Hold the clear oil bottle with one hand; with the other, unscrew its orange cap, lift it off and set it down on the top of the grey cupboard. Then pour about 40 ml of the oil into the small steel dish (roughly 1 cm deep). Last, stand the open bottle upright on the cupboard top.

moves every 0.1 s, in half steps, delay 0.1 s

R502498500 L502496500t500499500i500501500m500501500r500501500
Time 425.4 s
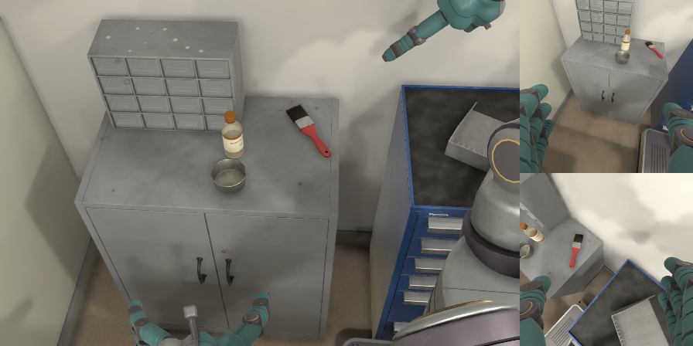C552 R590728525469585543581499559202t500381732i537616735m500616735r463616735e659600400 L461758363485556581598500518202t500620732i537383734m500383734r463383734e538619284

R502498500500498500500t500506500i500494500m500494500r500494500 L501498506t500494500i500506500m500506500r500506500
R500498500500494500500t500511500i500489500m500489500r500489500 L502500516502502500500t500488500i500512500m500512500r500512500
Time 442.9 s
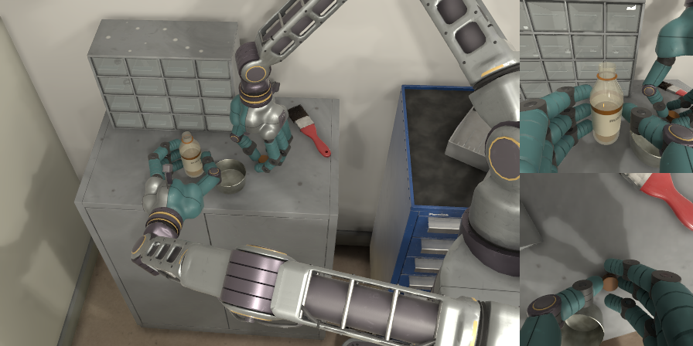C552 R485824511501600499590499456024t500480731i537508729m500532736r463508729e570661516 L439806498514520597599500485051t500541732i537464734m500462734r463463734e492717357

R501506498m500470489
R502508500
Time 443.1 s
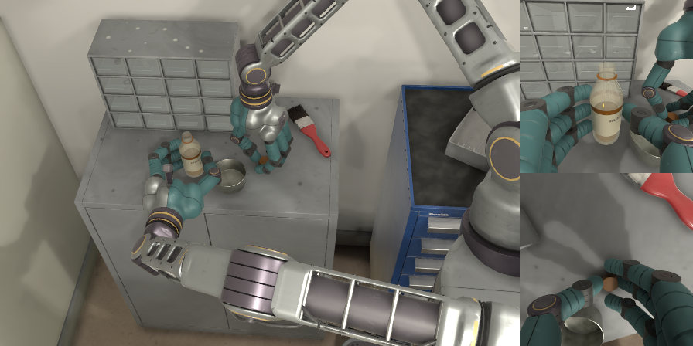C552 R486824511501600499590499456024t500480731i537508729m500531736r463508729e569662517 L439806498515520597599500485051t500541732i537464734m500462734r463463734e492717357

hold
R502508500
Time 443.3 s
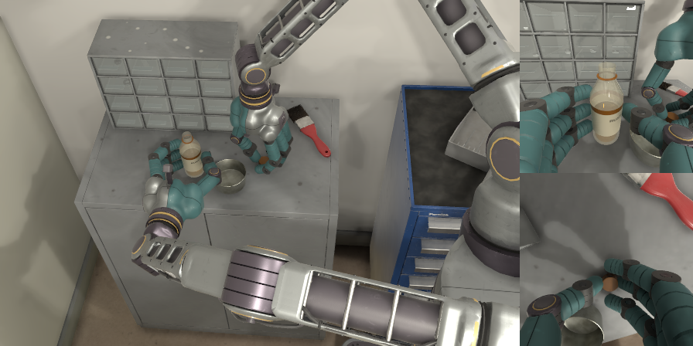C552 R486824511501600499590499456024t500480731i537508729m500532735r463508729e569663517 L439806498515520597599500485051t500541732i537464734m500462734r463463734e492718357

hold
hold
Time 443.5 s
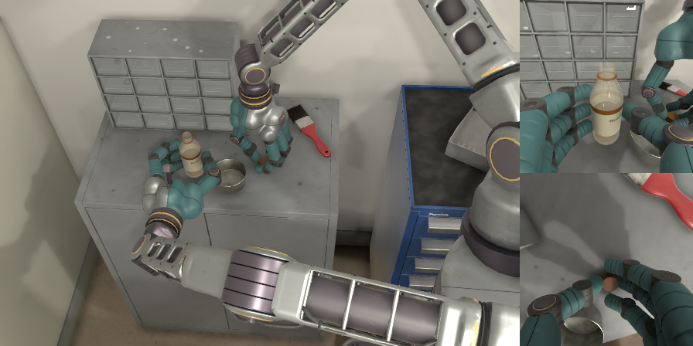C552 R486824511501600499590499456024t500480731i537508729m500532735r463508729e569663517 L439806498515520597599500485051t500541732i537464734m500462734r463463734e492718357

R501506498t500512495m500479493 L501496498499502504500
R501504498t500503499m500493499 L502494500498504509500
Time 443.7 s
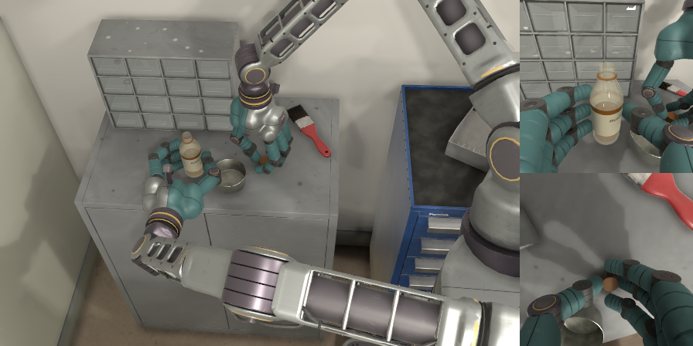C552 R485824511501600499590499456024t500480731i537508729m500532735r463508729e569663517 L439806498515520597599500485051t500541732i537464734m500462734r463463734e492718357

Rt500499500i500501500m500501500r500501500 L500494500498508515500
R503502497t500498500i500502500m500501500r500502500 L500494500495512522500
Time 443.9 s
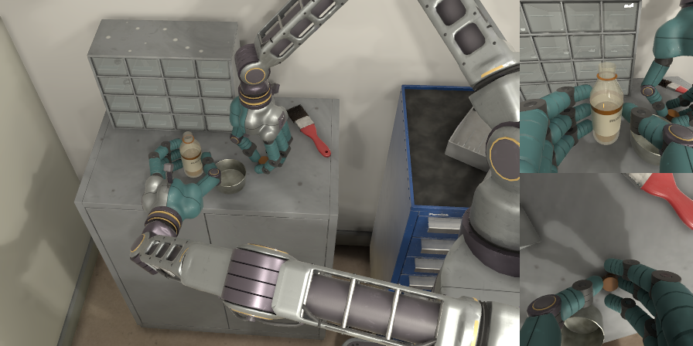C552 R485824511501600499590499456025t500479731i537508729m500533736r463508729e569663517 L439806498516521596598504483051t500541732i537464734m500462734r463463734e492717358

R503500497t500498500i500503500m500502500r500503500 L500494498494514526500
Rt500497500i500503500m500502500r500503500 L500492500493516531500
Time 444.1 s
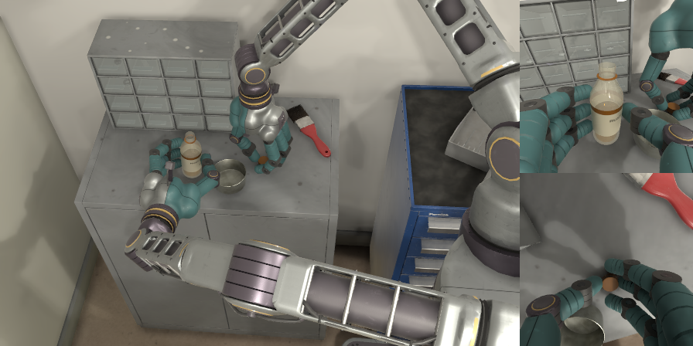C552 R485824511501600499590499456027t500478731i537509729m500533735r463509729e569662517 L438806498519524595597512478051t500541732i537464734m500462734r463463734e492717360

Rt500492500i500510502m500506500r500510502 L500492500493518531500
R503496497t500484501i500519504m500512500r500519504 L500492500493518531500
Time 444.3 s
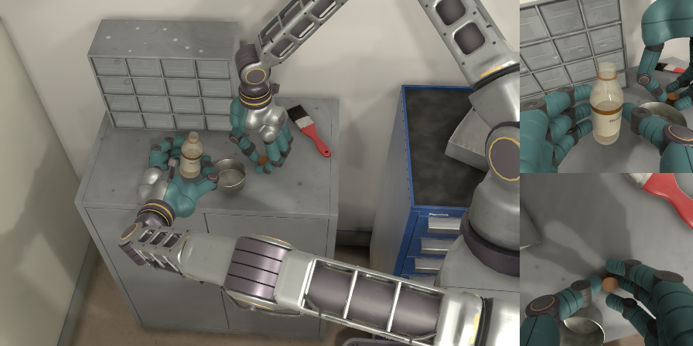C552 R485824511501600500590499456028t500477731i537511729m500534735r463511729e569662516 L438806499522529593593523471051t500541732i537464734m500462734r463463734e493717362

R503488497t500478501i500522504m500517500r500522504 L502496500494516532500
R504474499t500479500i500518503m500515499r500518503 L502496500494516532500
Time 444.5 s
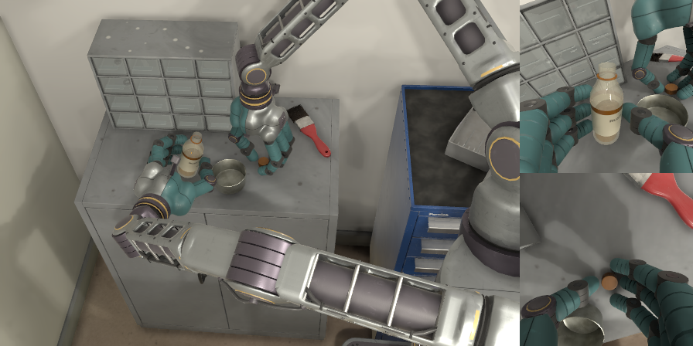C552 R485824511500600500590499456043t500469731i537523732m500540735r463523732e569662516 L438806499524534591588532464051t500541732i537464734m500462734r463463734e494716364

R504452499t500490500m500503500 L502494500493516531500
R509432502502500501500t500501500i500505501m500495500r500505501e525468494 L502494500493516531500
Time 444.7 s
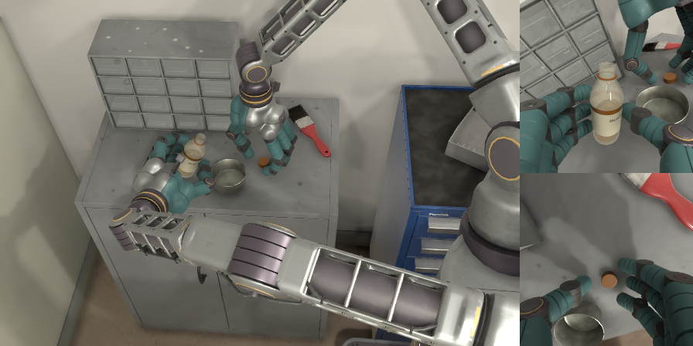C552 R486821511500600500590500456066t500456731i537534734m500550734r463534734e570660516 L438807499526539588581542458051t500541732i537464734m500462734r463463734e495715366

R522420505503500505500m500492501 L502496500494516532500
R535414510506500509500m500493500 L502496501492518533500
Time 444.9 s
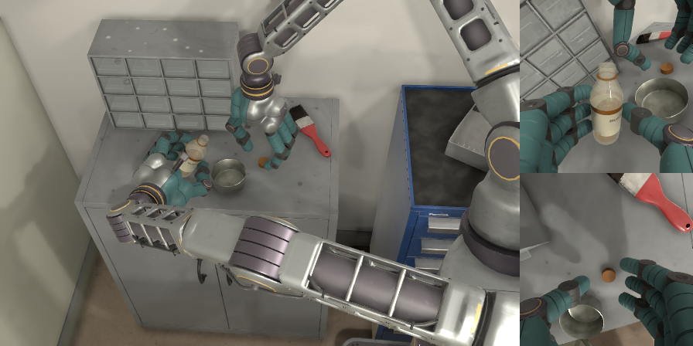C552 R486814512499600501590502456062t500456732i537536734m500546735r463536734e573656515 L438807499527544586573549452051t500541732i537464734m500462734r463463734e496714369

R549416517507500513500m500494499 L502494500492516533500
R557420521510500514500t500501500m500495499 L502498500494516532500
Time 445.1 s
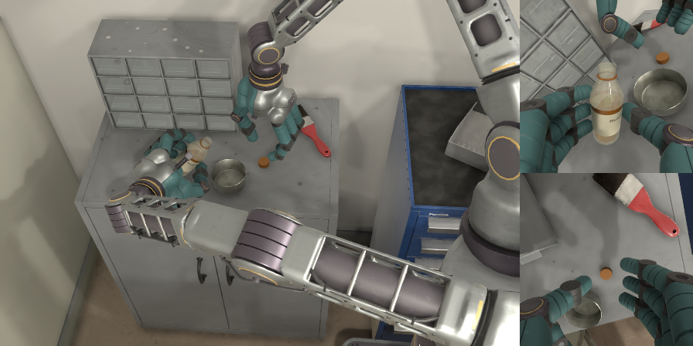C552 R489807513496600503590505456056t500458732i537537734m500543735r463537734e579647512 L438807499527548583565555447051t500541732i537464734m500462734r463463734e497712371

R562426524510500514500 L502500500494516532500
R560426525510500514500m500498500r500501500 L502500500491516531500
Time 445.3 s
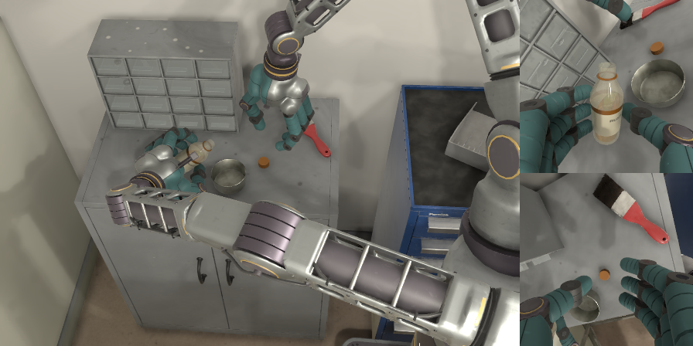C552 R496797516488599509589514457052t500459732i537537734m500539734r463537734e587637507 L438808499526555580552562441051t500541732i537464734m500462734r463463734e498710373

R560426525509500512500i500501500 L502498500492516533500
R560428525509500512500 L504500499492516533500
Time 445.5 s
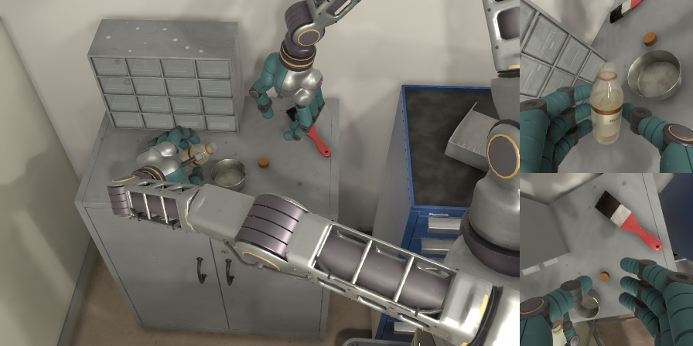C552 R501791518484598512588520458051t500459732i537537734m500538734r463537734e596627501 L438808500525558577543565437051t500541732i537464734m500462734r463463734e499708375

R555434522509500512500 L504500499494516532500e515474527
R546442518509500510500 L504500499493516531500
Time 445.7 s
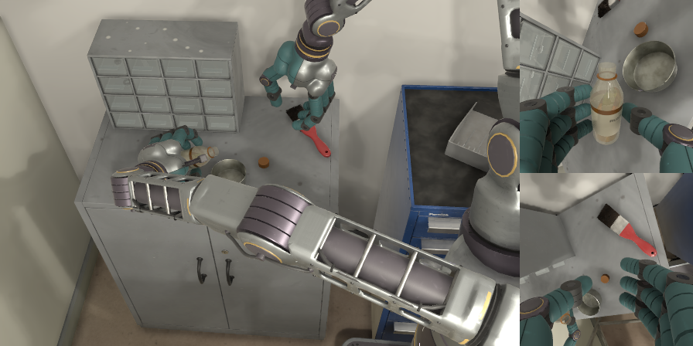C552 R508782522477596516587528459050t500459732i537538734m500538734r463538734e603619493 L438809500522564573528568432051t500541732i537464734m500462734r463463734e500704376

R532458513506500507500 L502500500493514529500
R520476507 L502502500492512527500
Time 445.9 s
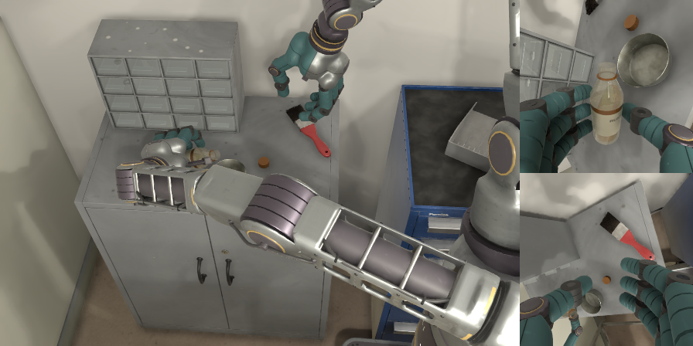C552 R512776524473594520585533460050t500459732i537538734m500538734r463538734e608612485 L438810500519568571515569430051t500541732i537464734m500462734r463463734e501701379

R509488504 L502500500494508518500
L502496500497504511500t500484496
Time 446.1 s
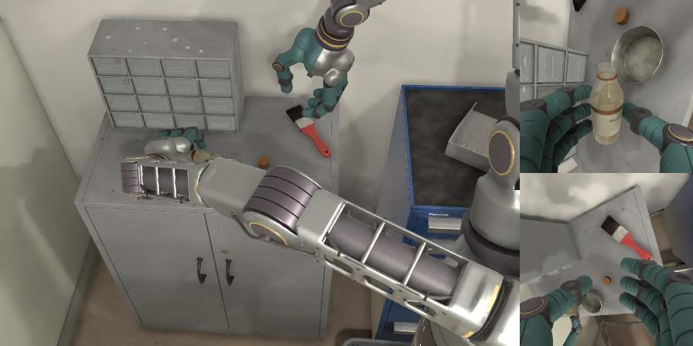C552 R514775525472594520585534460050t500459732i537538734m500538734r463538734e610610482 L438811500516571568506569427051t500541732i537464734m500462734r463463734e503697380

R501496498
R503496495
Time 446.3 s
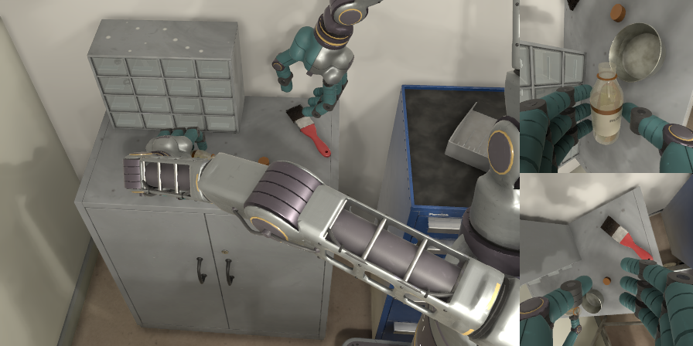C552 R514775525473594520585533460050t500459732i537538734m500538734r463538734e610610482 L437811500514572568504568427051t500541732i537464734m500462734r463463734e503696381

hold
hold
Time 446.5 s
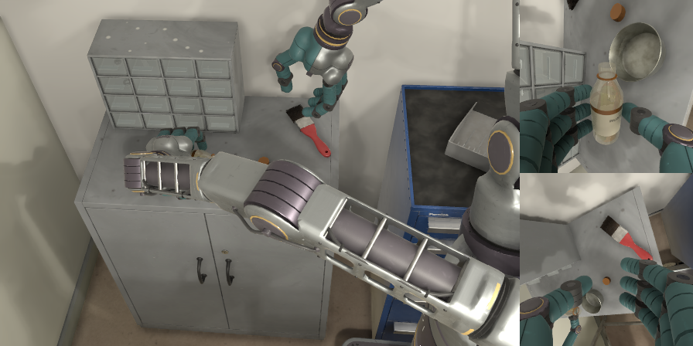C552 R514775525473594520585533460050t500459732i537538734m500538734r463538734e610610482 L437811500514572568503568427050t500541732i537464734m500462734r463463734e503695381

hold
R504496499500500502500 L503496497
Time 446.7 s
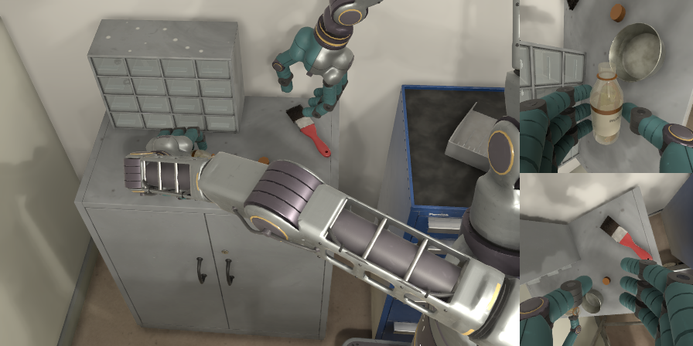C552 R514775525473594520585533460050t500459732i537538734m500538734r463538734e610610482 L437811500514572568503568427050t500541732i537464734m500462734r463463734e503695381

hold
hold
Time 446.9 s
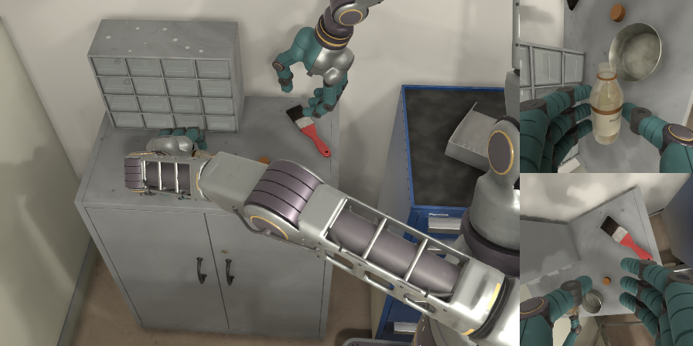C552 R514775525473594520585533460050t500459732i537538734m500538734r463538734e610610482 L437811500514572568503568427050t500541732i537464734m500462734r463463734e503695381

R501494498
hold
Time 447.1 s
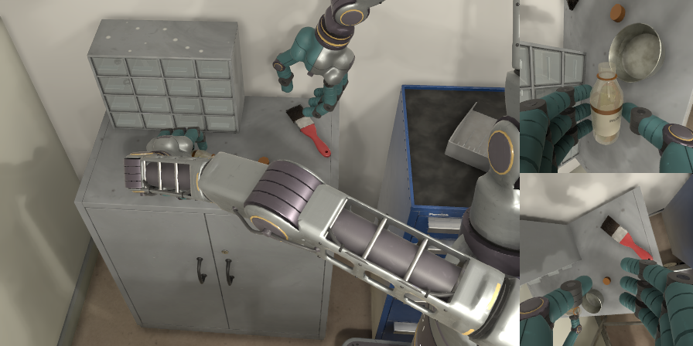C552 R514775525472594520585534460050t500459732i537538734m500538734r463538734e610610482 L437811500514572568503568427050t500541732i537464734m500462734r463463734e503695381

hold
hold
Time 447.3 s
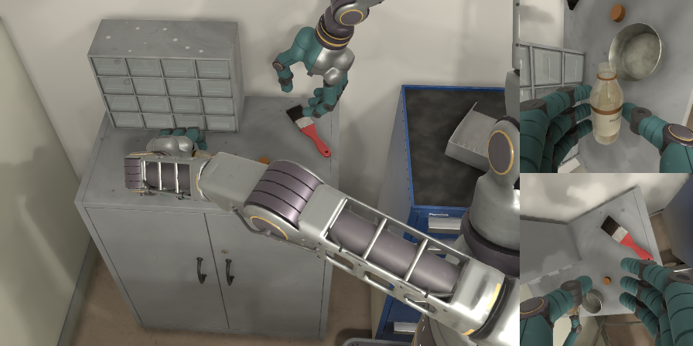C552 R514775525472594520585534460050t500459732i537538734m500538734r463538734e610610482 L437811500514572568504568427050t500541732i537464734m500462734r463463734e503695381

L503494497500502502500
hold
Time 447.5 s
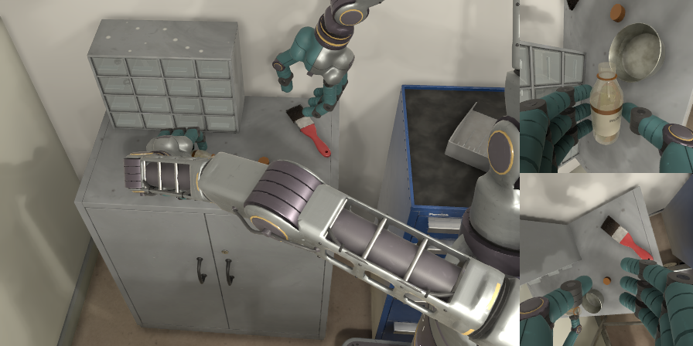C552 R514775525472594520585534460050t500459732i537538734m500538734r463538734e610610482 L437811500514572568503568427050t500541732i537464734m500462734r463463734e503695381

hold
hold
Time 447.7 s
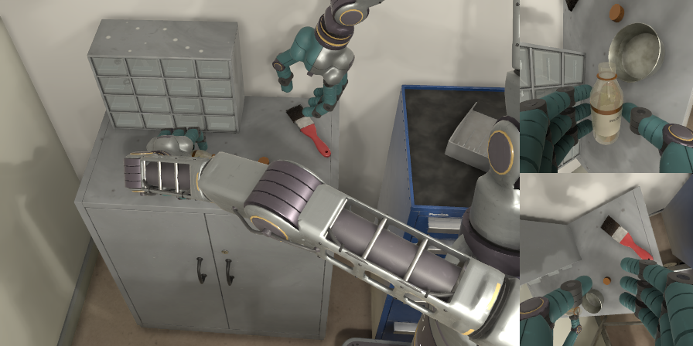C552 R514775525472594520585534460050t500459732i537538734m500538734r463538734e610610482 L437811500514572567502568427050t500541732i537464734m500462734r463463734e503695381

hold
hold
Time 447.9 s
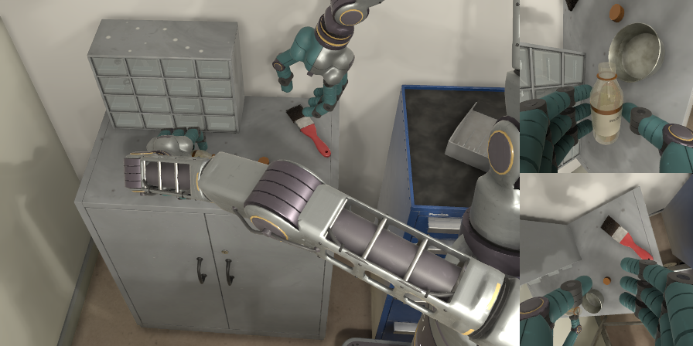C552 R514775525472594520585534460050t500459732i537538734m500538734r463538734e610610482 L437811500514572567502568427050t500541732i537464734m500462734r463463734e503695381

hold
hold
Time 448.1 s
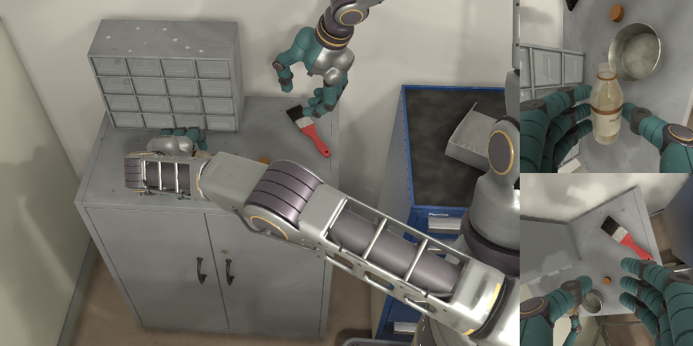C552 R514775525472594520585534460050t500459732i537538734m500538734r463538734e610610482 L437811500514572567502568427050t500541732i537464734m500462734r463463734e503695381

L503494497502500508500
L505492495504500517500
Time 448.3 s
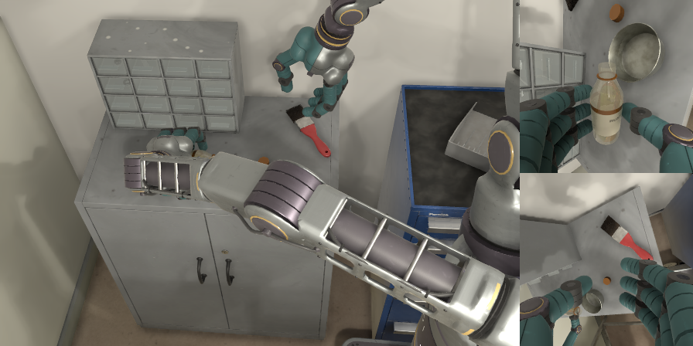C552 R514775525472594520585534460050t500459732i537538734m500538734r463538734e610610482 L437811500514572568502568427050t500541732i537464734m500462734r463463734e503695381

L507488494506500525500
L507486494507500527500
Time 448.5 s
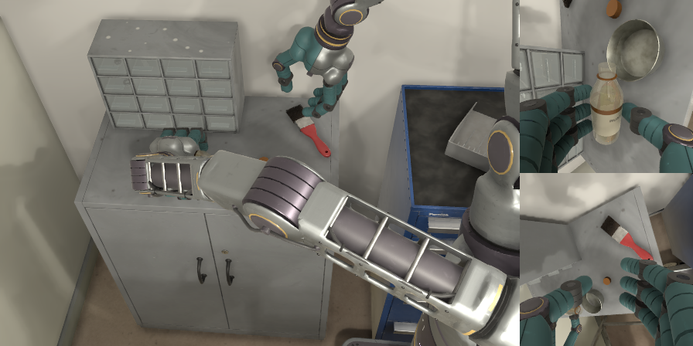C552 R514775525472594520585534460050t500459732i537538734m500538734r463538734e610610482 L437811500508572569497570428050t500541732i537464734m500462734r463463734e503691379

L507490494506500523500
R501496498 L507490494504500517500
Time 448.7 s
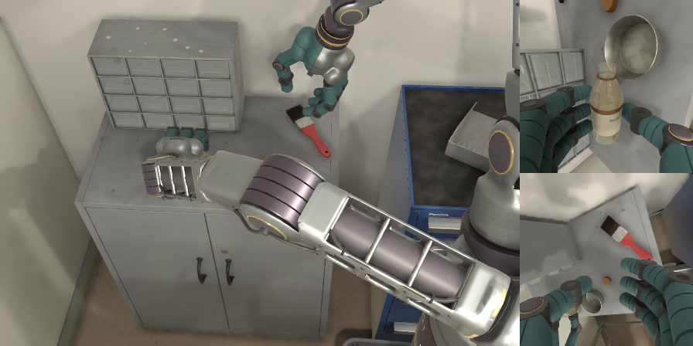C552 R514775525472594520585534460050t500459732i537538734m500538734r463538734e610610482 L438810500502571571491570430050t500541732i537464734m500462734r463463734e502684376

L507490494502500510500
L505490497501500506500
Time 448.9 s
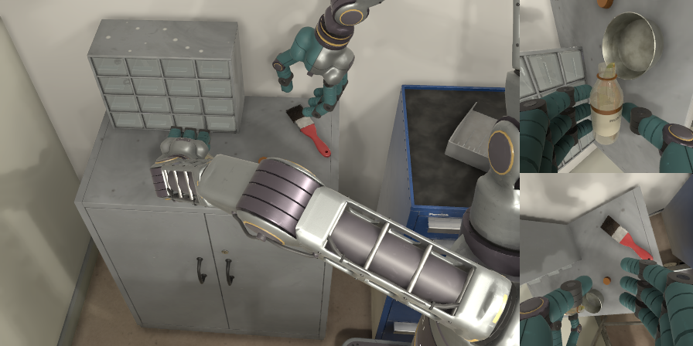C552 R514775525472594520585534460050t500459732i537538734m500538734r463538734e610610482 L438810500496569572485571431050t500541732i537464734m500462734r463463734e501682372

hold
L501492498500502502500
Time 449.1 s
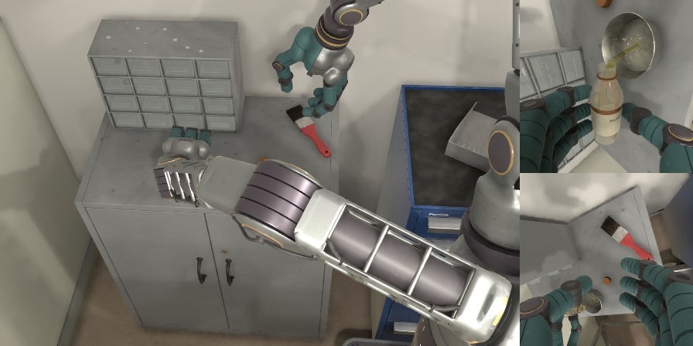C552 R514775525472594520585534460050t500459732i537538734m500538734r463538734e610610482 L439809500495569572484571431050t500541732i537464734m500462734r463463734e501681370

L503492495
L503492495500500502500
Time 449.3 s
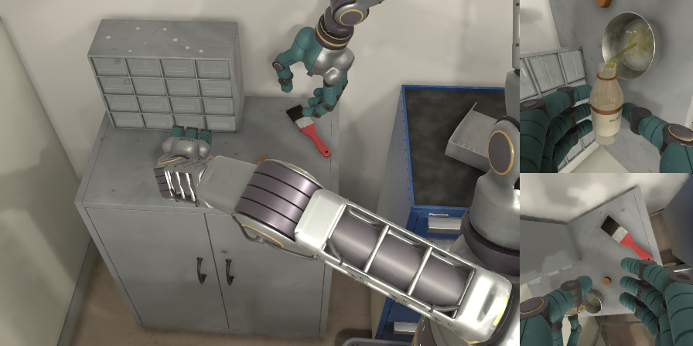C552 R514775525472594520585534460050t500459732i537538734m500538734r463538734e610610482 L438809500495569572483571431050t500541732i537464734m500462734r463463734e501680370

L503492497501500504500
hold
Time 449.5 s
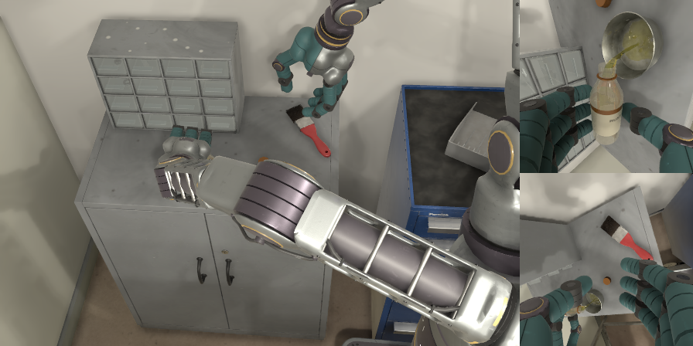C552 R514775525472594520585534460050t500459732i537538734m500538734r463538734e610610482 L438809500494569572483571431050t500541732i537464734m500462734r463463734e501680370

L503494497500500502500
L503494497500500502500
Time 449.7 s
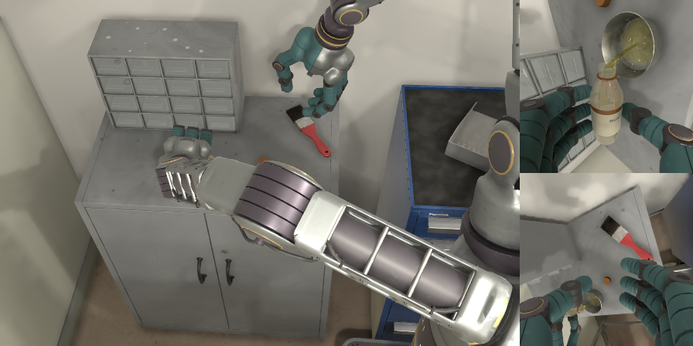C552 R514775525472594520585534460050t500459732i537538734m500538734r463538734e610610482 L439809500494569572482570431050t500541732i537464734m500462734r463463734e501680369

L503492497501500504500
hold
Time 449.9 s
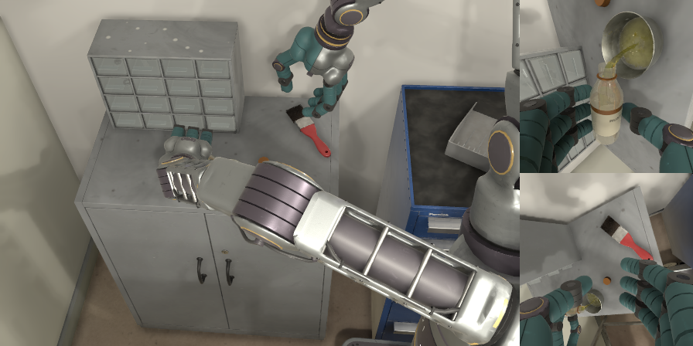C552 R514775525472594520585534460050t500459732i537538734m500538734r463538734e610610482 L439809500493569572482570431050t500541732i537464734m500462734r463463734e500679369

L503492495503500503500
hold
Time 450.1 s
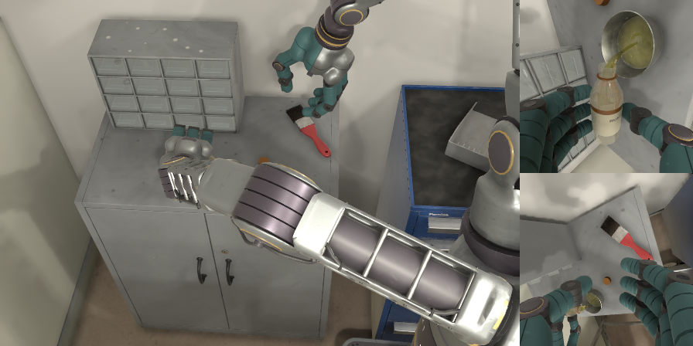C552 R514775525472594520585534460050t500459732i537538734m500538734r463538734e610610482 L439808500492568573480570432050t500540732i537464734m500462734r463463734e500679368

L503494497500500502500
L501492498500500502500
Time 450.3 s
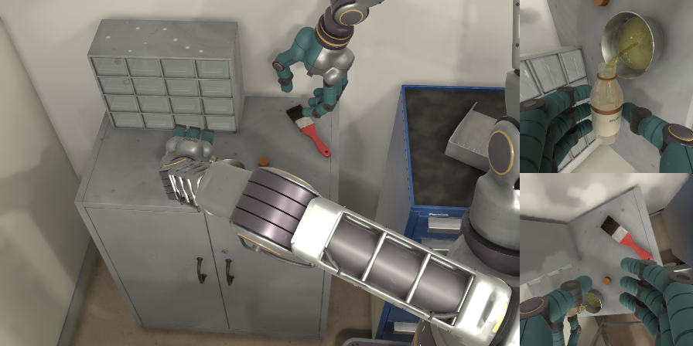C552 R514775525472594520585534460050t500459732i537538734m500538734r463538734e610610482 L439808500491568573480571432050t500540732i537464734m500462734r463463734e499679366

L503492497501500504500
L501494496500500502500
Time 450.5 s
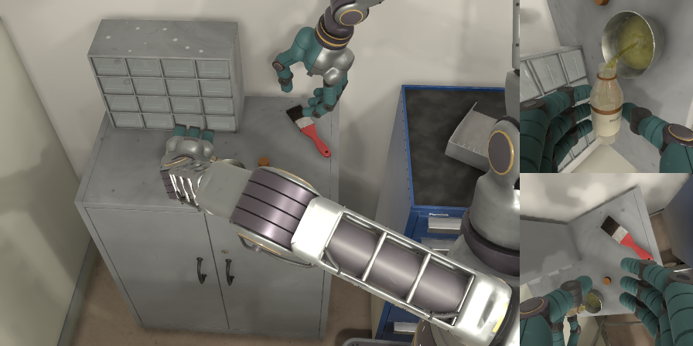C552 R514775525472594520585534460050t500459732i537538734m500538734r463538734e610610482 L439808500491568573479570432050t500540732i537464734m500462734r463463734e499679366

L498504499499500486500
L494514499495500470500
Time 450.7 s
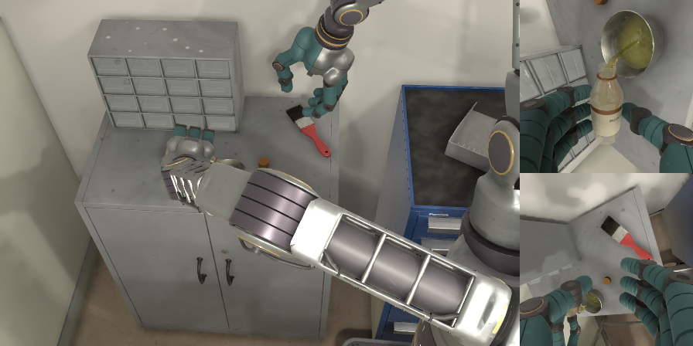C552 R514775525472594520585534460050t500459732i537538734m500538734r463538734e610610482 L439808500491568573480571432050t500540732i537464734m500462734r463463734e499679365

L494518501491500465500
L496514501491500465500
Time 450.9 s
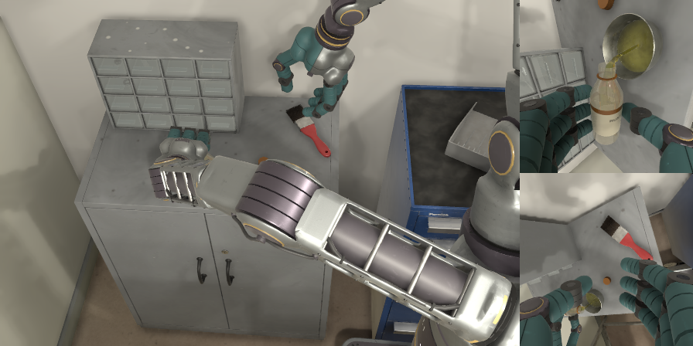C552 R514775525472594520585534460050t500459732i537538734m500538734r463538734e610610482 L438810500498569572486571431050t500540732i537464734m500462734r463463734e501682371

L500508498493500473500
L501504498495500481500
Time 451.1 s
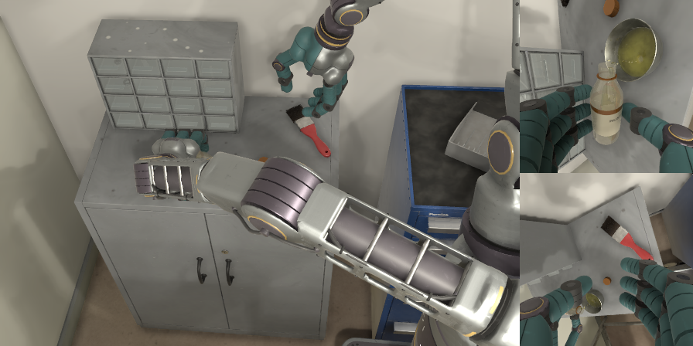C552 R514775525472594520585534460050t500459732i537538734m500538734r463538734e610610482 L438812500510572569498569428050t500540732i537464734m500462734r463463734e503689378

L501500498498498490500
hold
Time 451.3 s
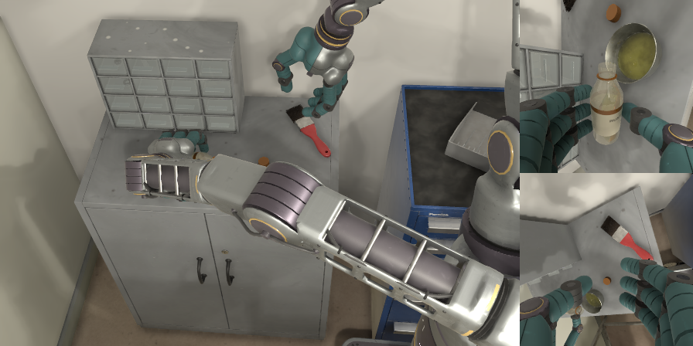C552 R514775525472594520585534460050t500459732i537538734m500538734r463538734e610610482 L438813500515572567502568427050t500540732i537464734m500462734r463463734e503695380

hold
hold
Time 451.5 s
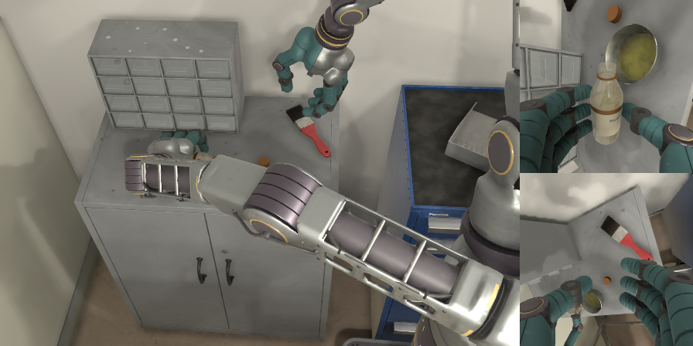C552 R514775525472594520585534460050t500459732i537538734m500538734r463538734e610610482 L438813500515572567503568426050t500540732i537464734m500462734r463463734e503697381

hold
hold
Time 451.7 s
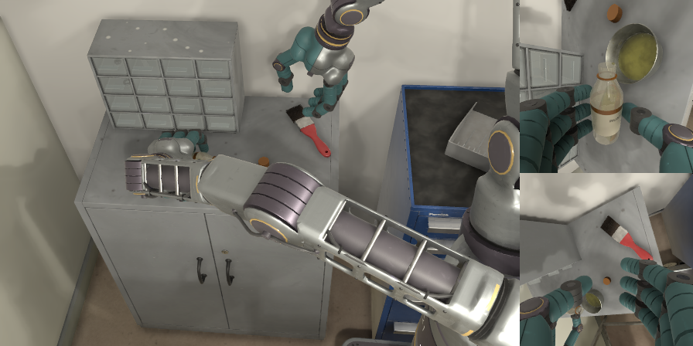C552 R514775525472594520585534460050t500459732i537538734m500538734r463538734e610610482 L438813500515572567503568427050t500540732i537464734m500462734r463463734e503696381

hold
L501496498
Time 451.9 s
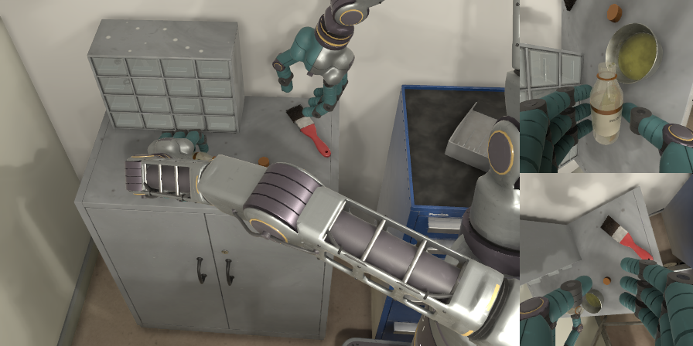C552 R514775525472594520585534460050t500459732i537538734m500538734r463538734e610610482 L438813500515572567503568427050t500540732i537464734m500462734r463463734e503696381

hold
L501496496
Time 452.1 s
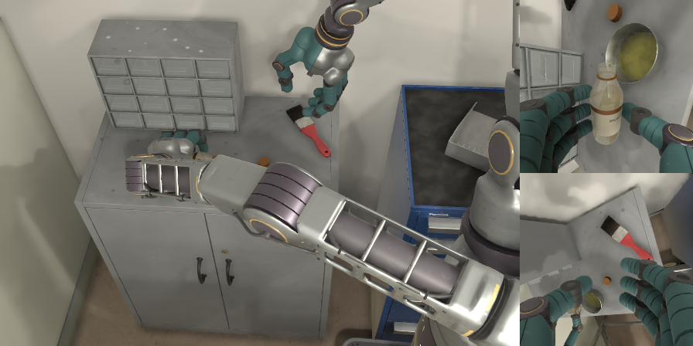C552 R514775525472594520585534460050t500459732i537538734m500538734r463538734e610610482 L438813500514572568503568427050t500540732i537464734m500462734r463463734e503696381

hold
hold
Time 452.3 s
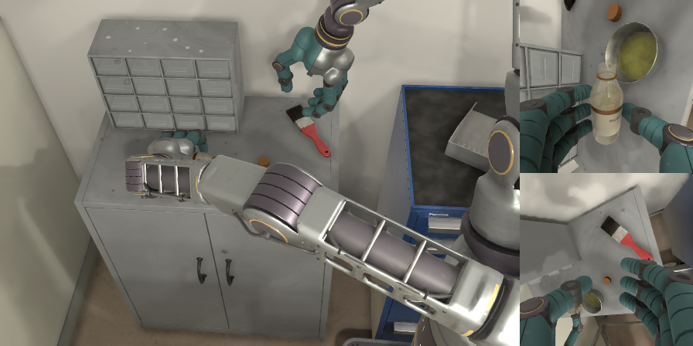C552 R514775525472594520585534460050t500459732i537538734m500538734r463538734e610610482 L438813500514572567503568427050t500540732i537464734m500462734r463463734e503696381

L501494498501498498500
L499492496502496493500
